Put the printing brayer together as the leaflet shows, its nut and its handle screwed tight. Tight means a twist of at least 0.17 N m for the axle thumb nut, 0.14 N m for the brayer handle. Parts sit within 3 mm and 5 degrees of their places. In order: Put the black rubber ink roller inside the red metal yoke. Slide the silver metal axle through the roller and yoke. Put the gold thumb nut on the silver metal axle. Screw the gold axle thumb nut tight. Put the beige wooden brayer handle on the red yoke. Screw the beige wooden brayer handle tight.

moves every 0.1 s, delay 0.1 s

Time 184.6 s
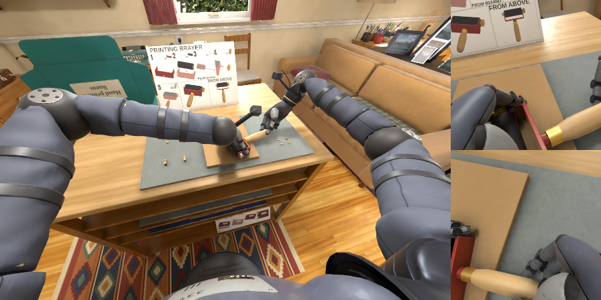C548 R541601366460560431469562572014t516527624i515568626m507543565r490540558l478540553e601566315 L514602356544588519537501407096t517524618i523396625m505401627r489391621l473400604e426541311 E492549

R503499495551498523500t500497500i500502500
R502499494550498523500e549506434 Lm499501500l502500500
R502500495541498520500t500499500i500501499m500500502r500500502l501500502
R502501497533499517500m500500505r500500503l501499502 Ll502502501
R501502499530499515500r500500503l501499502
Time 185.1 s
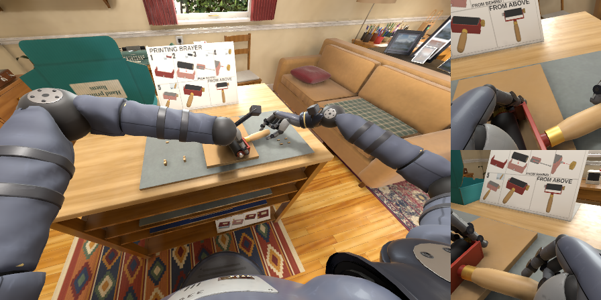C548 R542601365434574489457476587018t515523624i515570625m507543567r490540560l479539554e625573287 L514601356544588519537501407096t516524618i522396625m505401627r489391621l472398604e425541311 E492549

R501503500530500514500t500505500i500496500m499500506r500500506l500500505
R500503500530500514500 Ll503502501
R502503501520500509500i500496500e486546474
R502502503501501500500
R500500504484501493500t500511497i501489497m500501499r500501498l500500499
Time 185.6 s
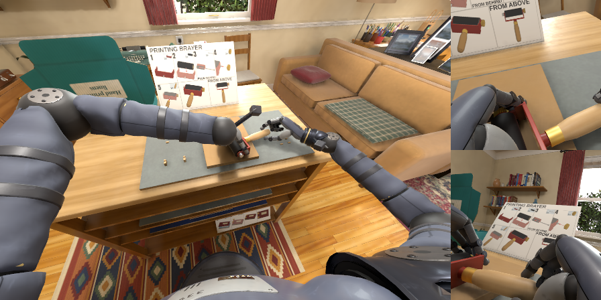C548 R541601365420558517466433566014t516527624i515567625m506543574r490540566l479539559e622593273 L514601356544588519537501407096t517524618i522396625m505401627r489391621l473399604e425541311 E492549

R499499505476501489500t501520493i503480493m500500497r500500497l501500497e517452516
R499499505473501488500t502523492i503478492m500500497e509460518
R500500506471502487500m500500497r500500497l501501497e502470520
R500501507465502484500t503523492i504478492m500500497r500500497
R499501508458502480500t502522493m500500497l500500498
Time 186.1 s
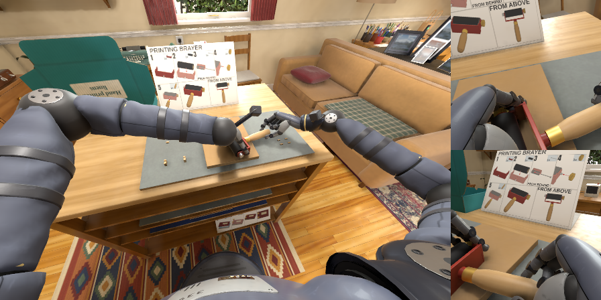C548 R541601365435575485457480588011t515529624i515566625m506543570r491540562l479540556e625577284 L514602356544588519537502407096t517524618i522396625m505401627r489391621l473400604e426541311 E492549

R499502509453503477500t502521493i504479493m500500497r500500497l500500498
R499504509450503476500t502520494i503480494m500500497l500500498
R499504507454502478500t501519494i502481494m500500497r500501497l500501498e452478550
R499504506463501482500t501517495i502482495m500500497e456479538
R500502504t500508498i501491498m500500499r500500499
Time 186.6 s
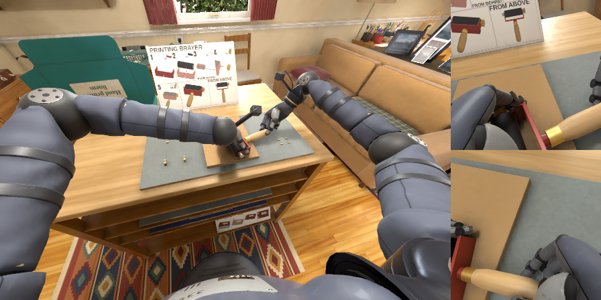C548 R541600366461557427472568568011t516529624i516566625m506543565r491540558l479540553e603568312 L514601356544588519537501407096t517524618i522396625m505401627r489392621l473400604e426541311 E492549

R502501502503499501500t500499500i501500500m500500502r500499501l500499501
R503500499524498511500t500498500i500501500
R503500498539498518500t500497500i501502500r500500501
R503499496547498523500
R503499495551498524500t500498500e556510432
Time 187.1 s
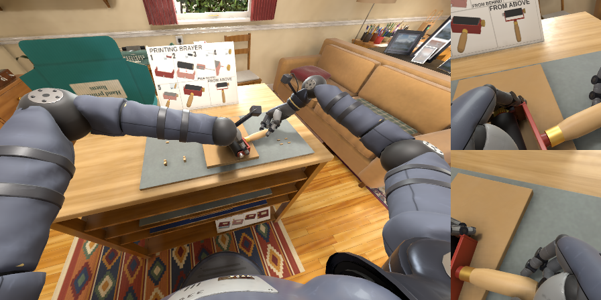C548 R542601366454571447462539584015t516526624i517569626m506543566r491540559l479540554e609570308 L514602356543588519537502407096t517524618i522396625m505401627r489392621l473400604e425541311 E492549

R503500495547498522500t500499500e543506438
R502501496538498519500t499498500i499500500m500500502r500500502l500500502e528506451
R501502498532499516500e516512462
R500503499530500514500t499503501i498500500m500500507r499500507l500499506
R500504499530500514500
